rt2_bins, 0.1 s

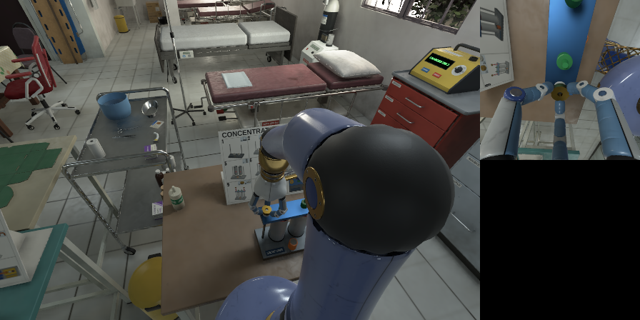R 374 -32 199, -1 0 -100, -92 38 1, 25, tips 0 -20 146, 17 11 145, -19 11 146. Base. Camera 21 133 760, 71 -16 -69, -23 -97 0

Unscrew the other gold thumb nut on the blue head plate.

0 128 128 128 128 128 127 205 128 128 128 128 128 128 127 128 128 128 128 128
